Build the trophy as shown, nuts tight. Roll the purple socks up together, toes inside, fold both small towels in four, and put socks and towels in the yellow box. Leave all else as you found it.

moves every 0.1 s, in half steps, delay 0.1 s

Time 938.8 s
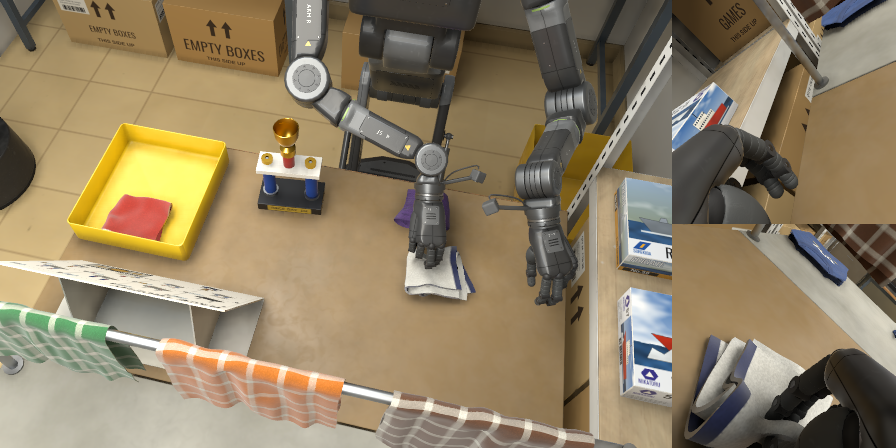C558 R552789412500598480497480402006t516536624i523556626m507557625r490540561l479540555e485728483 L600767382506597477477524594031t515476624i524431626m506430625r490459566l479461560e629744483

R497506495494500501500l500500498
R495506495494502499500r500501497l500501498
R493506496494502499500l500501498
R492506494494500499500
R492506494492500502500r500501499l500501499e505516511
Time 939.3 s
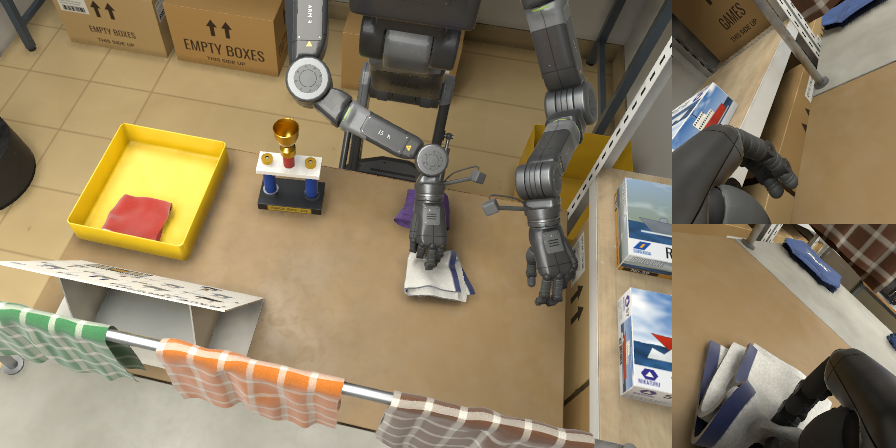C558 R553789410500597476497476403005t515535624i517555626m507555624r490540557l479541552e485728483 L600767381506597477477524594031t515476624i524431626m506430625r490459566l479461560e629744483

R494506493492500502500l500501499e506522515
R495506495492502502500r499501499
R495506495492502500500i503481492r499501499
Rr499502499
R496504499496500501500
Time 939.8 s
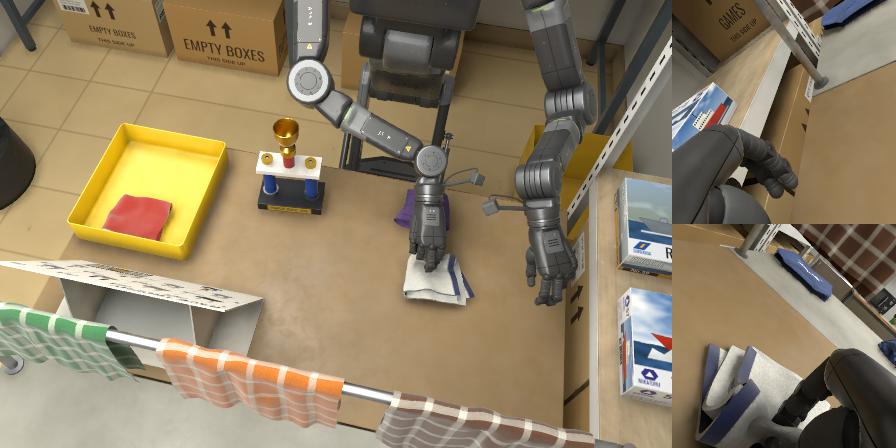C558 R552789409499595469497469405004t515535624i516555626m506555624r490542556l478542551e486731485 L600767381506597477477524594031t515476624i524431626m506430625r490459566l479461560e629744483

R494504499
hold
hold
R496500499
R494496499
R496492501
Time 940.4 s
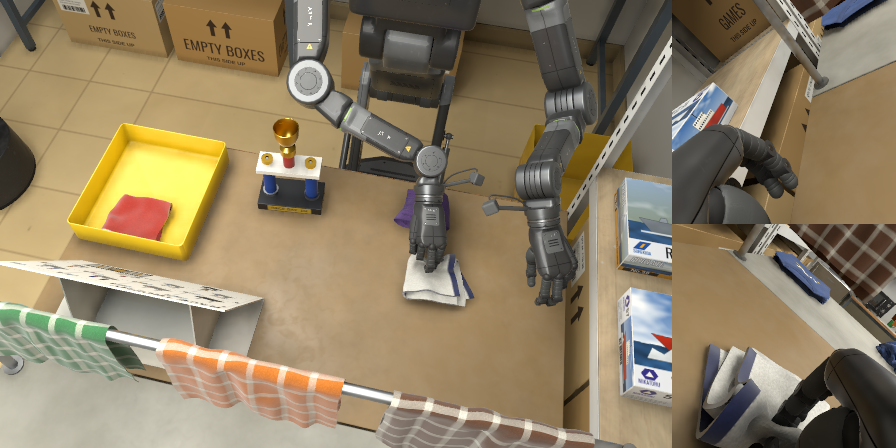C558 R552789408499595468497468405005t515536624i517555626m506555624r490543556l478542551e486731485 L600767381506597477477524594031t515476624i524431626m506430625r490459566l479461560e629744483

R496488501
R496482501
R496476499
R500470498
R501464496
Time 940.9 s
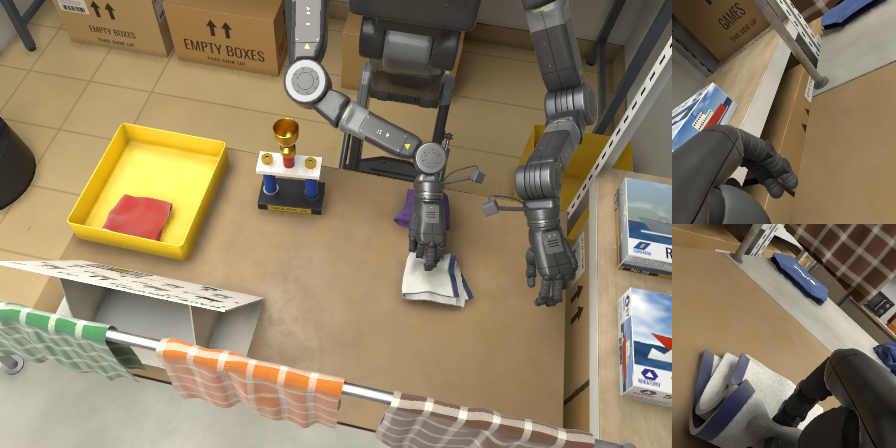C558 R552785408499595469497469405004t515536624i517555626m507555625r490543556l478542551e484730485 L600767381506597477477524594031t515476624i524431626m506430625r490459566l479461560e629744483

R499464494
R496462491498502499500
R493452487496502499500
R490442484494502499500e492474483
R489434482494502501500e489468482
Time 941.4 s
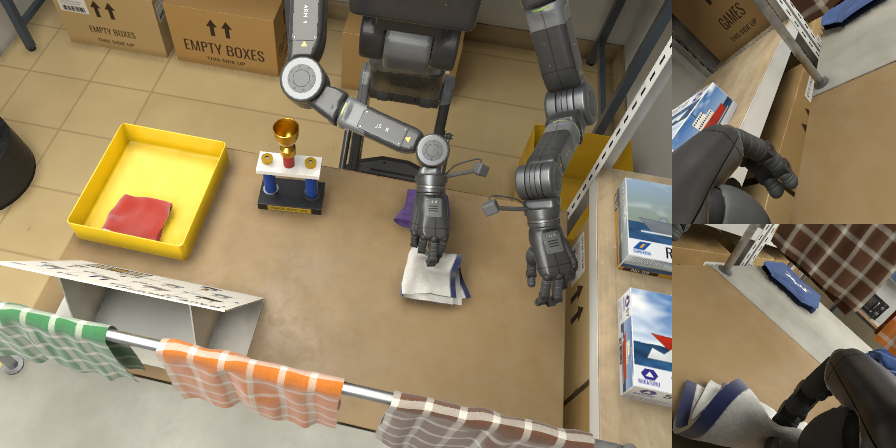C558 R551775405499594467496467406004t515536624i517555626m507555625r490543556l478542551e483727483 L600767381506597477477524594031t515476624i524431626m506430625r490459566l479461560e629744483

R485432481496504501500e489468482
R478434485498506500500e486472485
R468436487500508500500
R461438491502510500500
R455440492504512499500
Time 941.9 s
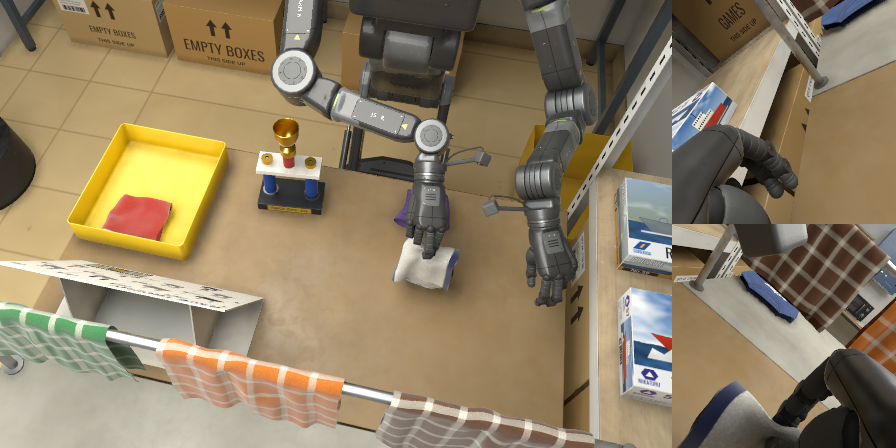C558 R546760401497594465492465407004t515536624i517555626m507555625r490543556l478542551e479720479 L600767381506597477477524594031t515476624i524431626m506430625r490459566l479461560e629744483

R457448494504510499500
R464454494504510499500
R472466496504508499500
R483476498
R490486500t505532485
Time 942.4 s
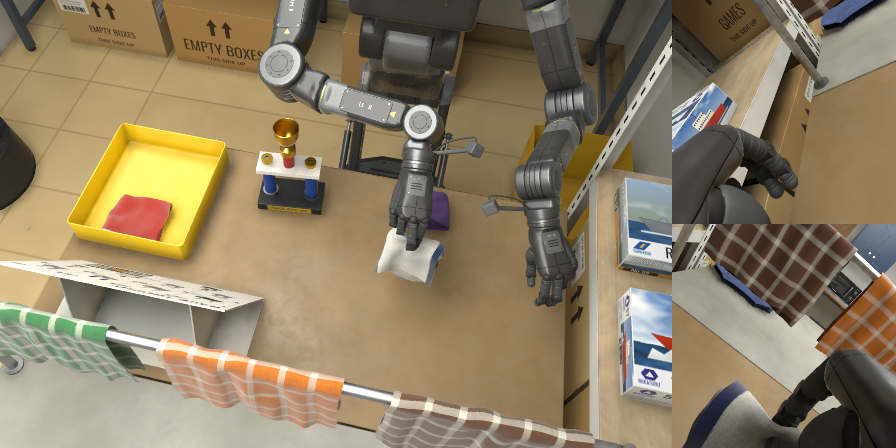C558 R537749399495595469484469406004t514536624i517555626m507555625r490543556l478542551e474715477 L600767381506597477477524594031t515476624i524431626m506430625r490459566l479461560e629744483

Rm499485492
hold
hold
Ri501482492
Rt504533485
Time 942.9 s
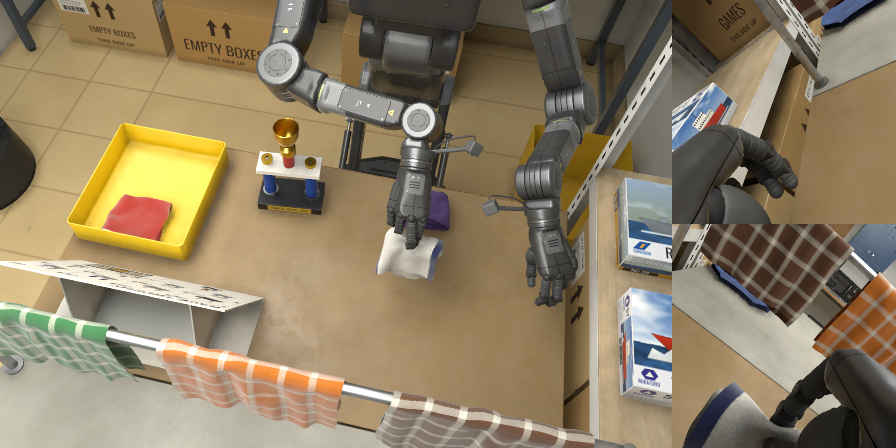C558 R537748399495595469484469406004t515535624i518554626m509555625r490543556l478542551e473715477 L600767381506597477477524594031t515476624i524431626m506430625r490459566l479461560e629744483

R499498502
hold
hold
hold
hold
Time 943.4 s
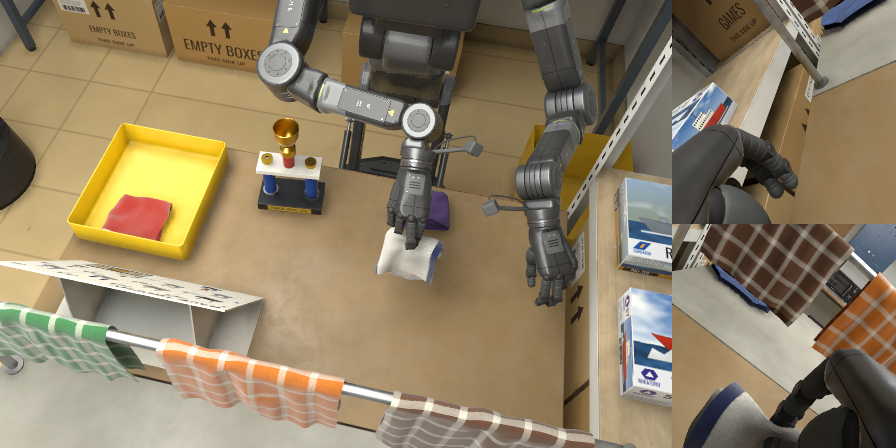C558 R537748399495595469484469406004t515535624i518554626m509555625r490543556l478542551e474715477 L600767381506597477477524594031t515476624i524431626m506430625r490459566l479461560e629744483

hold
hold
hold
hold
hold
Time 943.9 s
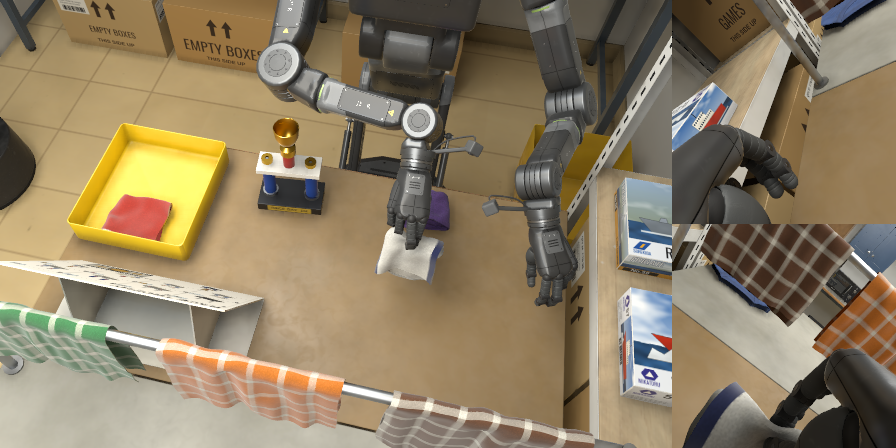C558 R537748399495595469484469406004t515535624i518554626m509555625r490543556l478542551e474715477 L600767381506597477477524594031t515476624i524431626m506430625r490459566l479461560e629744483

hold
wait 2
R484494504500504500500e493492498
R470492505502508500500
R452488507506510499500
R439484511507512496500
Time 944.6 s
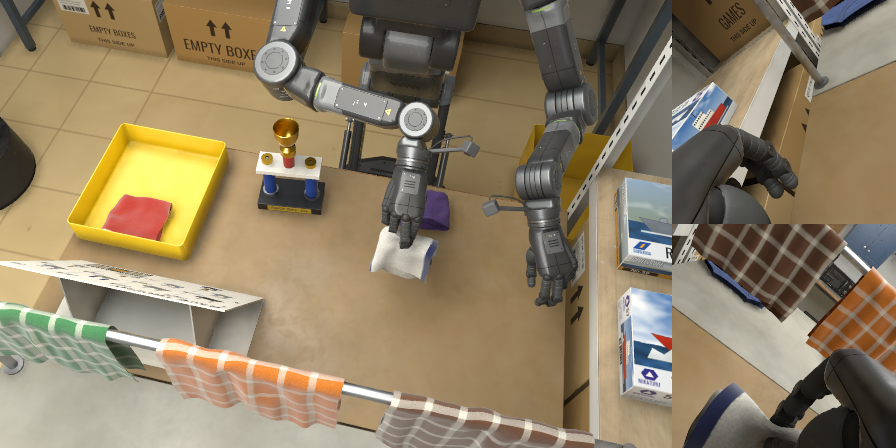C558 R533747399494595470481469407004t515535624i518554626m509555625r490543556l478542551e472714477 L600767381506597477477524594031t515476624i524431626m506430625r490459566l479461560e629744483

R419480513510516498500
R407478514510520498500e447484511
R399476516510522498500
R397476517509522496500
R396480519509522496500
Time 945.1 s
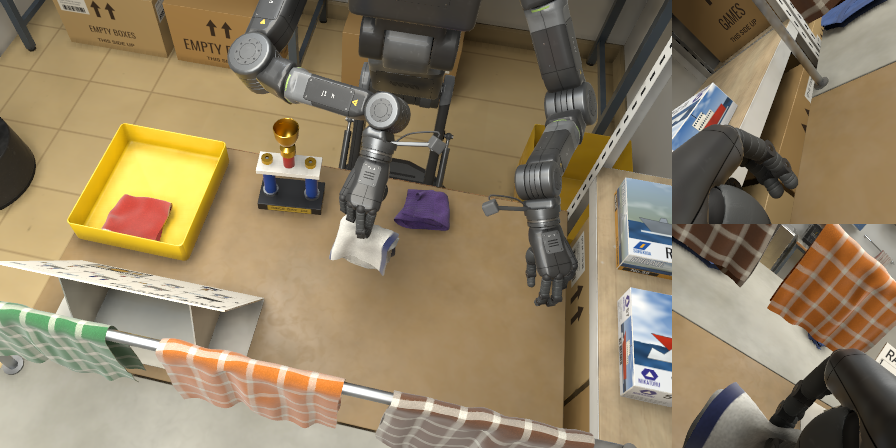C558 R512743402493597479466477409004t514535624i518554626m509555625r490543556l478542551e460711480 L599767381506597477477524594031t515476624i524431626m506430625r490459566l479461560e629744483

R394484522508522498500
R395488524506522499500e442492531
R395492525504522499500e442490533
R393494526502524500500e443492536
R396496527502522500500e446496540
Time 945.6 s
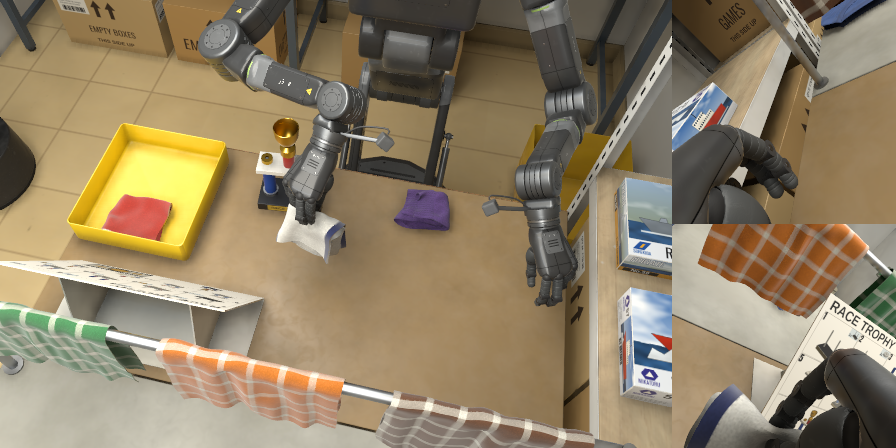C558 R486740408492599485449483416004t513535624i518553626m509555624r490543556l478542551e445710488 L600767381506597477477524594031t515476624i524431626m506430625r490459566l479461560e630744483

R396496527501522498500i501482492e448496541
R396496527501522498500e451494543
R396496529502522500500m496485493e455492542
R396494529502522500500e457492543
R397496533502524500500t506534484m497485492e457492545
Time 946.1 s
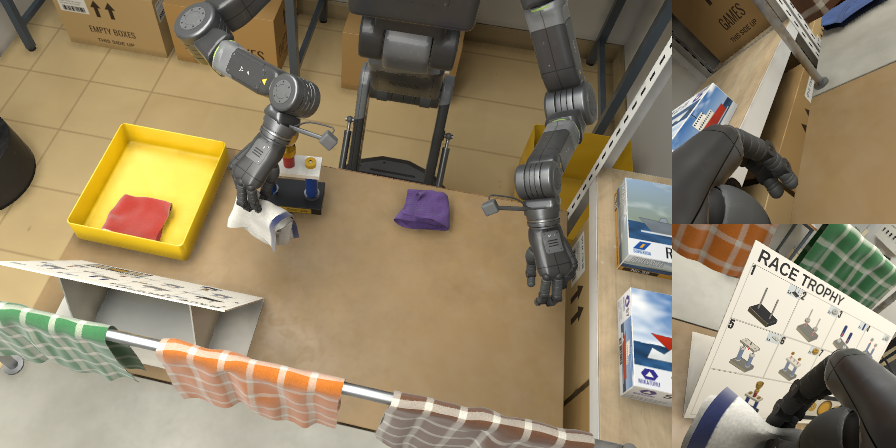C558 R460740414490599488434485427004t513535624i521553626m507555625r490543556l478542551e432709498 L599767381506597477477524594031t515476624i524431626m506430625r490459566l479461560e629744483

R400496539502524500500e460492547
R404500546500524502500e461492551
R407498549500526502500
R408500555500526502500
R411500557500526500500
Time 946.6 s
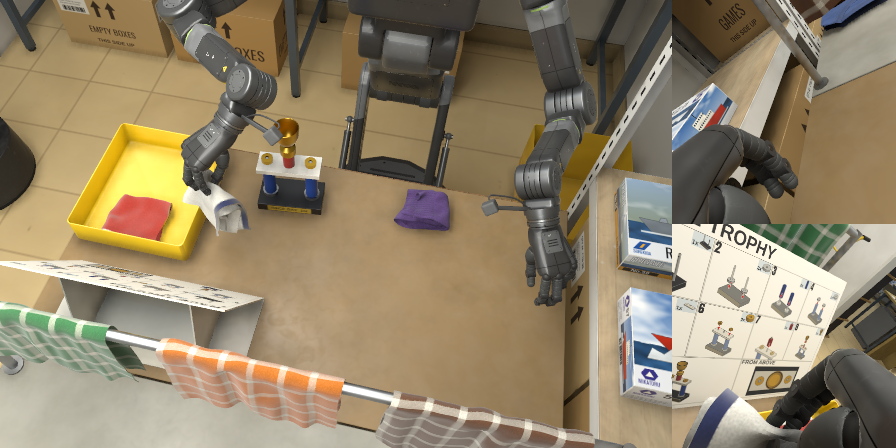C558 R435740425488599491420485442004t512535624i521553626m504554625r490543556l478542551e422707511 L599767381506597477477524594031t515476624i524431626m506430625r490459566l479461560e629744483

R411500559499526502500
R409500559499528502500
R409500559499528502500e474482554
R411500559500528502500t508534485e475478551
R411498559500528502500
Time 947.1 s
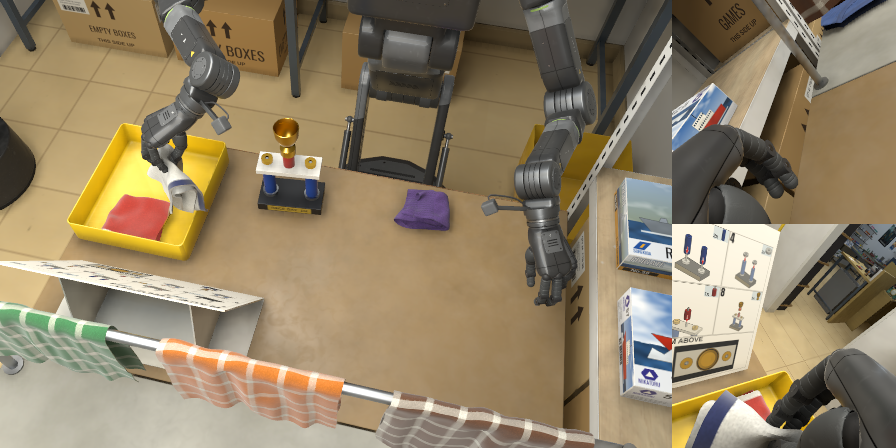C558 R412741439485599493409484462003t511535624i521553626m504554625r490543556l478542551e414704525 L599767381506597477477524594031t515476624i524431626m506430625r490459566l479461560e629744483

R413500558500526502500
R411500559499526502500
R414500560499526502500
R412502562499526502500m501485492
R412502562501524504500
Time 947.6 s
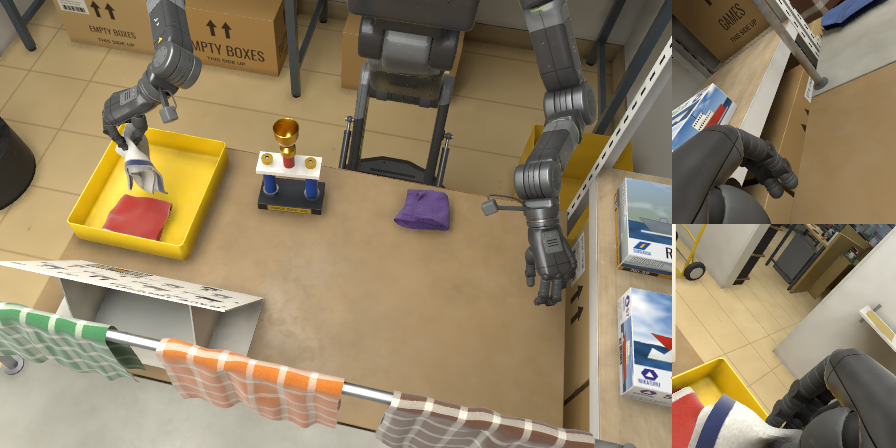C558 R390741454483598497403482484003t510535624i521552626m504554625r490543556l478542551e410700537 L599767381506597477477524594031t515476624i524431626m506430625r490459566l479461560e629744483

R414504562501522504500i498482492
R416504562499522504500t508535484
R416504561499524506500
R416504562499524506500i498483492
R416504562499522506500
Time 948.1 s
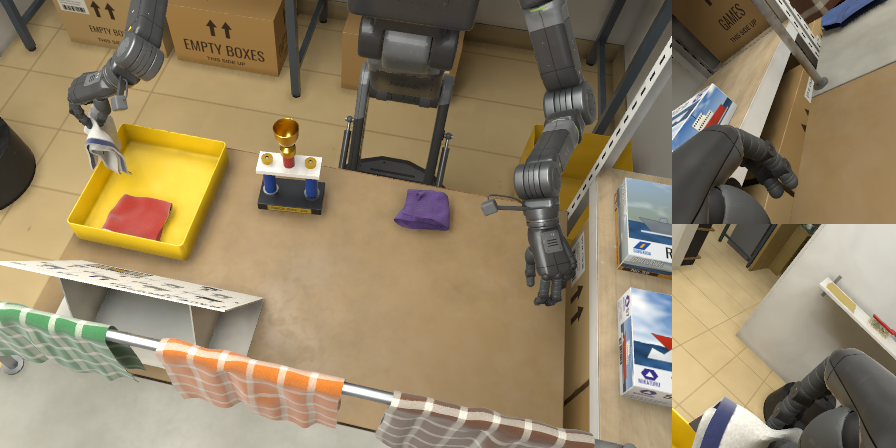C558 R367743469479598501402479504003t510535624i520551625m509554625r490543556l478542551e408696547 L599767381506597477477524594031t515476624i524431626m506430625r490459566l479461560e629744483

R420508561501520504500e497482521
R426518553501518506500t508536484i494485493m495484491 Le506494499
R440528541499516506500
R456534529499510506500
R468534520501508506500m495483491
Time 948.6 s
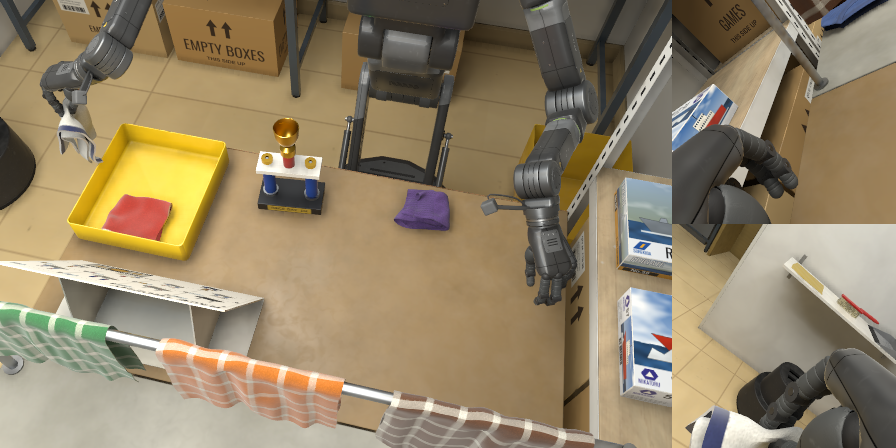C558 R349748482475597504405475519001t510535624i526548625m510555625r490543556l478542551e408693550 L599767381506597477477524594031t515476624i524431626m506430625r490459566l479461560e630743483

R478526511
R487518507
R497506505499502502500
hold
hold
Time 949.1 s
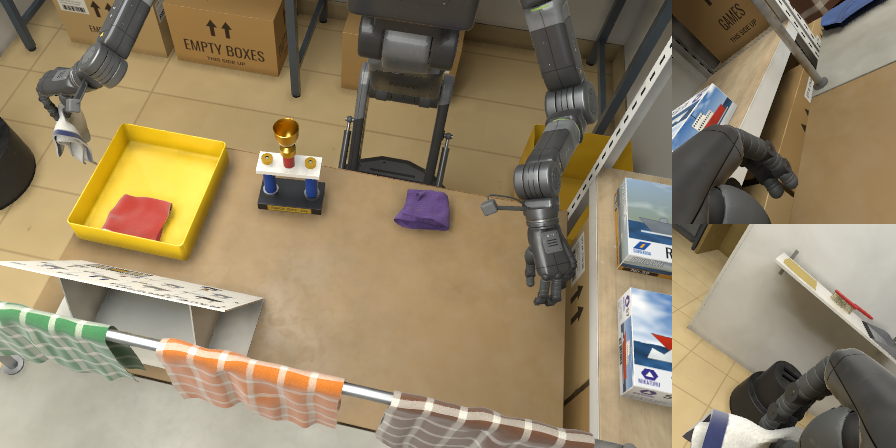C558 R344754484473596505406473522001t509535624i526548625m509555626r490543556l478542551e408696549 L599767381506597477477524594031t515476624i524431626m506430625r490459566l479461560e630743483

hold
hold
hold
hold
R504496501
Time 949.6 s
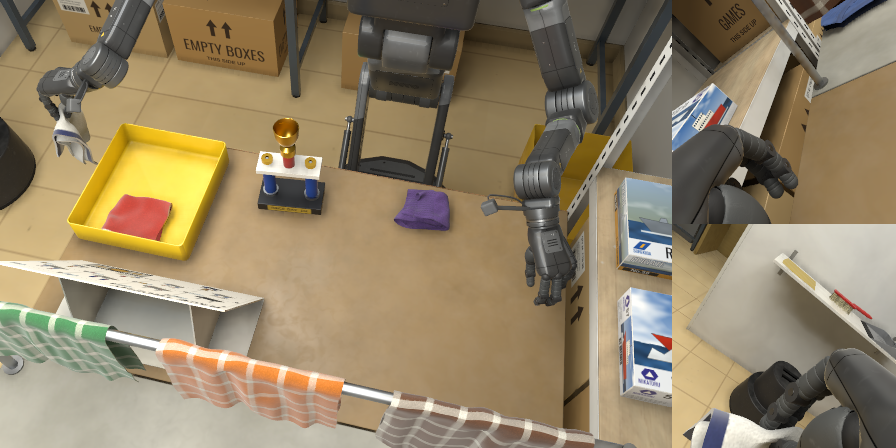C558 R344754484473596505406472522001t509535624i526548625m509555626r490543556l478542551e408696549 L599767381506597477477524594031t515476624i524431626m506430625r490459566l479461560e630743483

hold
R504496501
hold
hold
hold
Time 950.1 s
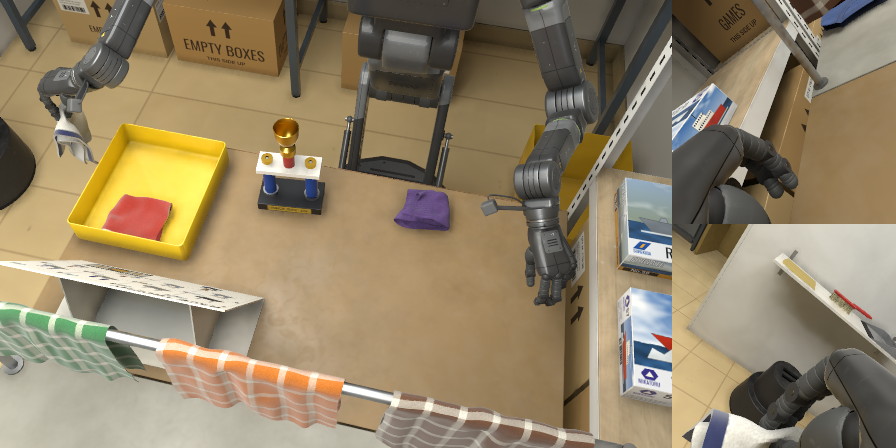C558 R345754484473596505406472522001t509535624i526548625m509555626r490543556l478542551e408696549 L599767381506597477477524594031t515476624i524431626m506430625r490459566l479461560e630743483

hold
hold
hold
hold
hold
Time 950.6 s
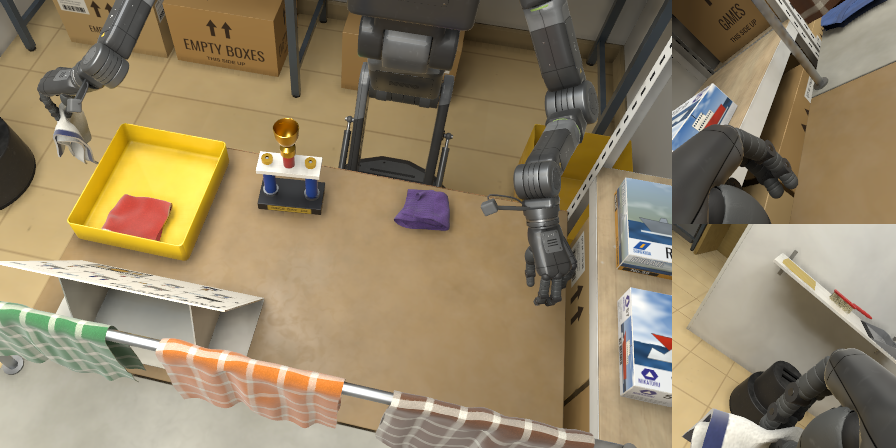C558 R345754484473596505406472522001t509535624i526548625m509555626r490543556l478542551e408696549 L599767381506597477477524594031t515476624i524431626m506430625r490459566l479461560e630743483

hold
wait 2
R510506498500504502500
R517516496501508506500
R529524493502512508500
R535522492502514508500
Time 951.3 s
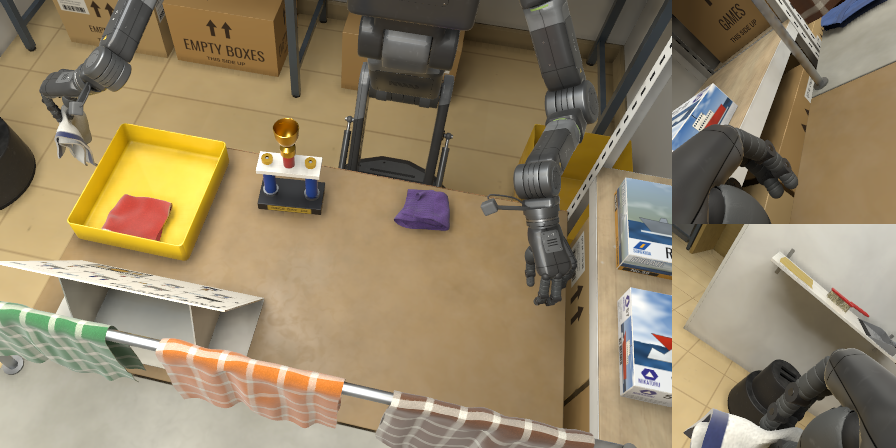C558 R346755484472596506407471524001t509535624i526548625m509555626r490543556l478542551e408697548 L599767381506597477477524594031t515476624i524431626m506430625r490459566l479461560e630743483

R541516490503512505500
R547512489503508503500
R549508488501506504500
R549506490500506502500
R549506490500508502500
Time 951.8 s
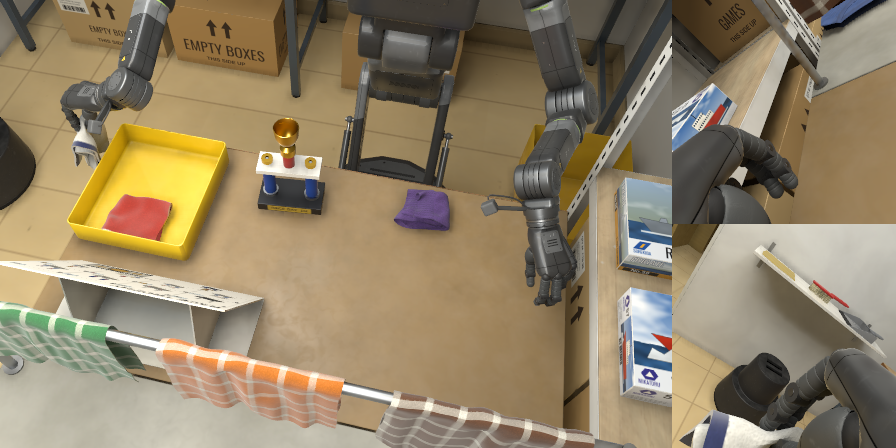C558 R355760481468594511411466532001t509535624i526548625m509555626r490543556l478542551e410702543 L599767381506597477477524594031t515476624i524431626m506430625r490459566l479461560e630743483

R549508490500508502500
R549510488
R547510491500504502500
R547512491
R547516491
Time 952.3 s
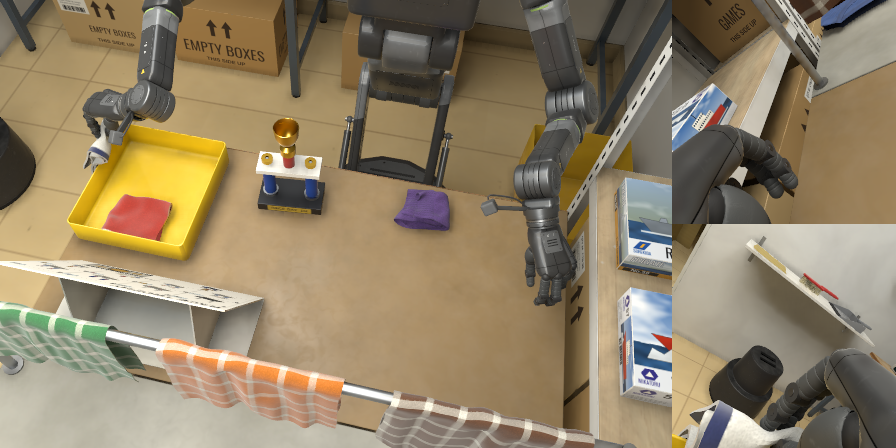C558 R367763479467594512414465536001t509535624i526548625m509555626r490543556l478542551e411705540 L599767381506597477477524594031t515476624i524431626m506430625r490459566l479461560e630743483

R545518491
R545518491
R545520491
R543518492
R535514493
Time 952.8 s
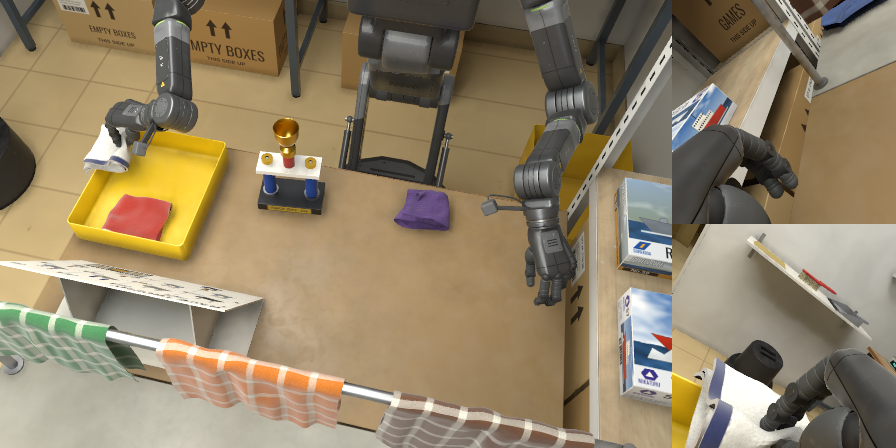C558 R378768476467593513414464536001t508535624i526548625m509555626r490543556l478542551e413710536 L599767381506597477477524594031t515476624i524431626m506430625r490459566l479461560e630743483

R524508496
hold
R504500501
hold
hold
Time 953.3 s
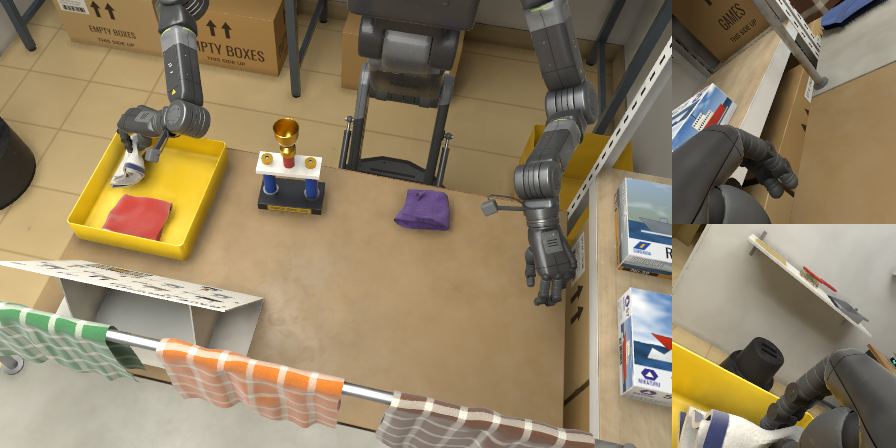C558 R383770475467593513414464536001t508535624i526548625m509555626r490543556l478542551e414712535 L599767381506597477477524594031t515476624i524431626m506430625r490459566l479461560e630743483

R502496501
hold
R506500501
R514508499500498498500
R522516497
R526518496499496496500
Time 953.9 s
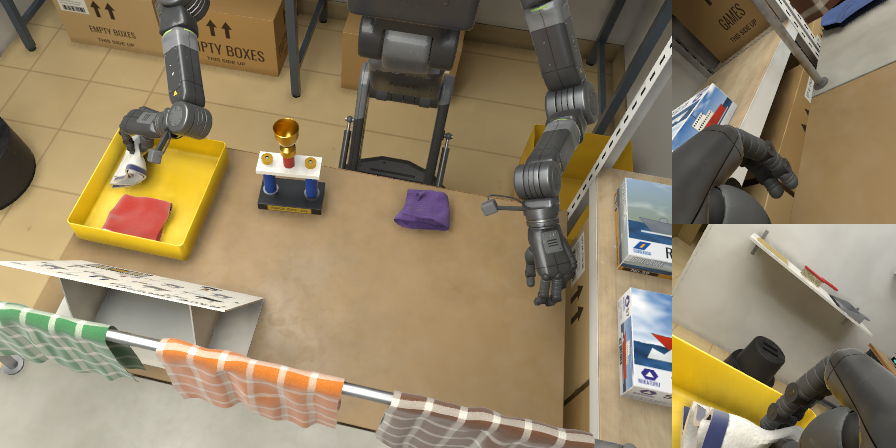C558 R384772474467594513413465536001t509535624i526548625m509555626r490543556l478542551e415713534 L599767381506597477477524594031t515476624i524431626m506430625r490459566l479461560e630743483

R528518495499496496500
R528520495497496497500
R528522495497498495500
R524524498499498494500
R522524497498498492500e503504495
